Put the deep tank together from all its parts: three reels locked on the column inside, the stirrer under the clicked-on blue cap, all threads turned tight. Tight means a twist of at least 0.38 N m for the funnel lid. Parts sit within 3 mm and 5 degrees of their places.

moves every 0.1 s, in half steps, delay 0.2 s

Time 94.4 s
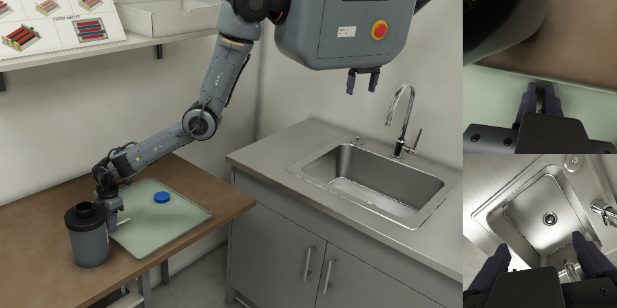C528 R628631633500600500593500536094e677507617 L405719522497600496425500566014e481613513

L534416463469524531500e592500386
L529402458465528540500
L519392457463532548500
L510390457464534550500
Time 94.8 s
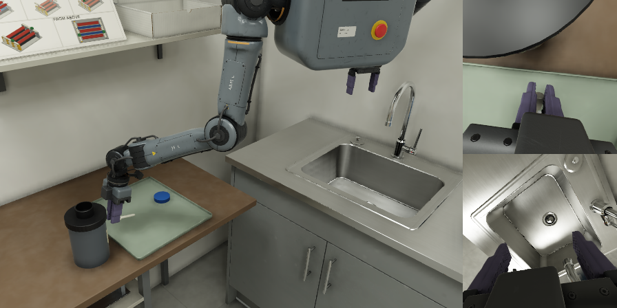C528 R629631633500600500593500536094e677507617 L411704517480596482433500574014e500616498

L503394457468534550500
L496398456474534551500
L487396457477534557500
L477396455477534561500e489464465
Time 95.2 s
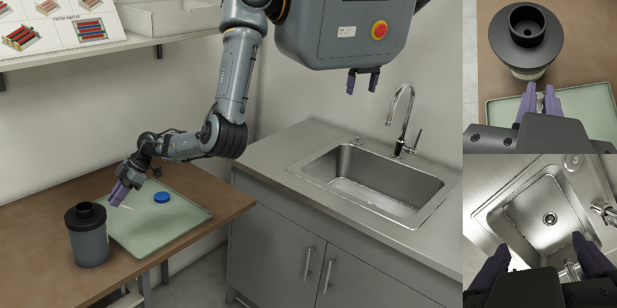C528 R629631632500600500593500536094e677507616 L413680508441575470454499589014e494601464

L467400454479534565500e538482469
L459416456485532563500e553490475
L445436460490532560500e545504491
L447470468493528550500e535520510
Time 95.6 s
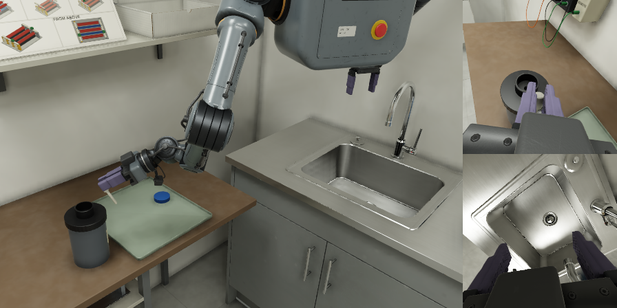C528 R629631633500600500593500536094e677507617 L408658498409538481479499598014e490591454

L464510481496518530500e521532529
L482534492500508512500
L493540499
L499534498500500500500
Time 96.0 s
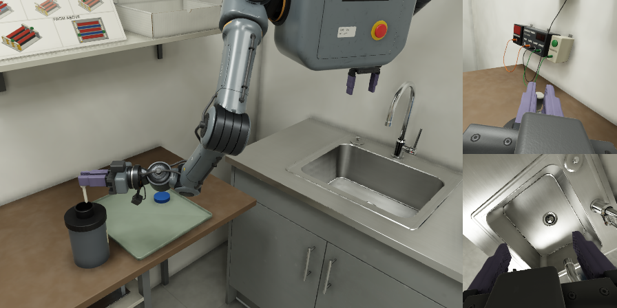C528 R629631632500600500593500536094e677507616 L398652491400503498498500600014e497594455

L500520500
L500508500
L499502498
hold
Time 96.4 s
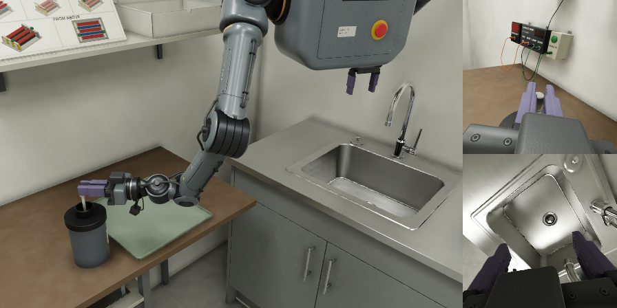C528 R629631633500600500593500536094e677507617 L398659491400502499499500600014e497599460

hold
hold
L500510500
L500522500
L501534502
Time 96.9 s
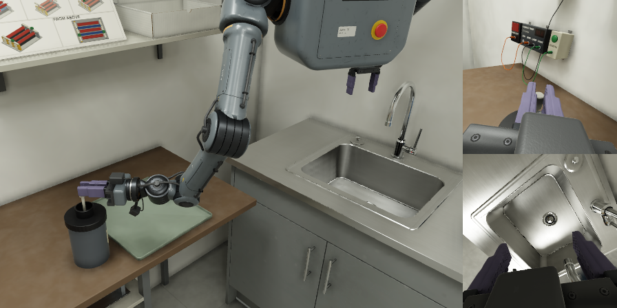C528 R628631633500600500593500536094e677507617 L397659491400502499499500600014e497599461

L501538502
L500536500
L500528500500498500512
L500514500
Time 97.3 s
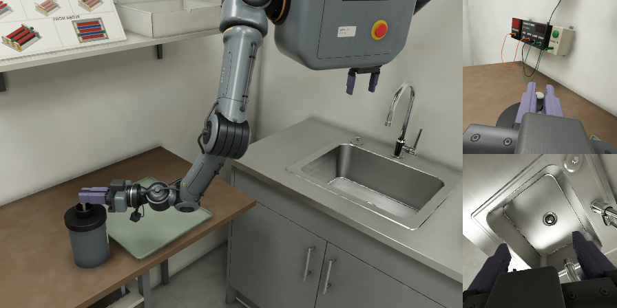C528 R628631633500600500593500536094e677507617 L398665491400501499499500600014e498603466

L500504500500500500500
hold
hold
hold
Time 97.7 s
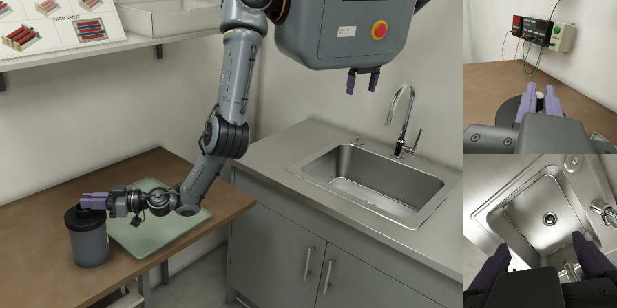C528 R629631633500600500593500536094e677507617 L397669491400501499499500600014e498605470

hold
hold
L515484503499500498540
L532470512501498493540
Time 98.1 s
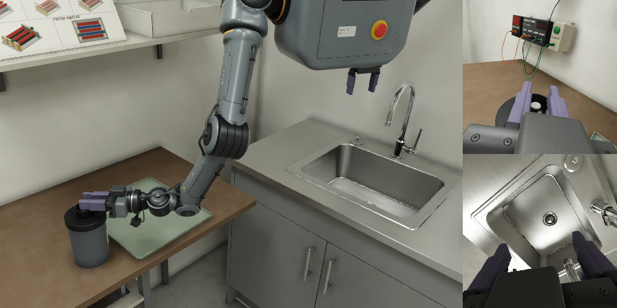C528 R628631633500600500593500536094e677507617 L397669491400501499499500600026e498605470

L538480536501496474536
L538498568502492455500e506468453
L543524588502492446500e501486481
L549546599503492441500e501508511
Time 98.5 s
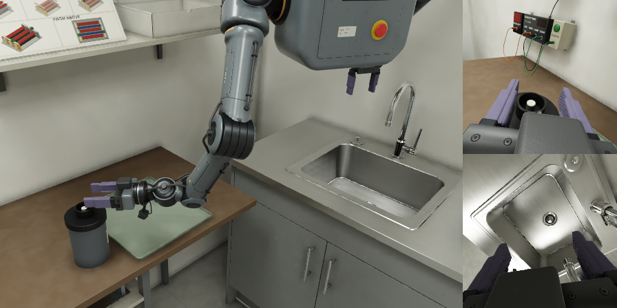C528 R629631632500600500593500536094e677507617 L403665495401511497497500600066e501600462

L550560601505490440500e502524531
L546566598507490443500e499534547
L547570595508490445500
L548570593508490445500
